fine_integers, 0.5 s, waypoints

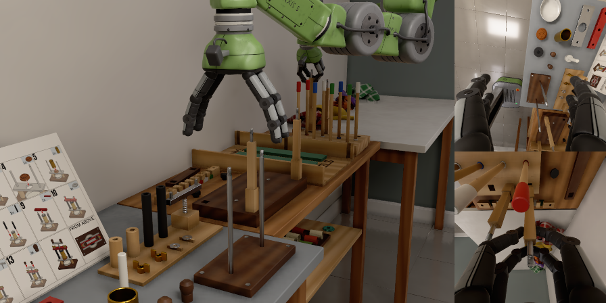R 602 -613 1008, 1 -45 -89, 100 2 0, 11, tips 18 -14 146, 18 14 146, -18 4 145, -18 -5 145. L 253 667 1109, 0 0 -100, 99 11 0, 126, tips 18 74 147, 18 -74 147, -18 -74 147, -18 74 147. Base. Camera -150 1404 1301, 48 -84 -26, -87 -49 -2
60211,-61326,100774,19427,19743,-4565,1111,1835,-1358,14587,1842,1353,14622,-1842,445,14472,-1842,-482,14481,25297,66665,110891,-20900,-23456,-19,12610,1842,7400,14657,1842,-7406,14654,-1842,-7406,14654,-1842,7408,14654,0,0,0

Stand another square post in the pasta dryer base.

61904,-58355,104937,18523,20263,-4366,0,1835,1524,12929,1842,-2796,11847,-1842,-3169,11731,-1842,3131,11740,25286,66673,110885,-20909,-23467,-14,12610,1842,7401,14657,1842,-7408,14654,-1842,-7407,14654,-1842,7409,14653,21,2,-1
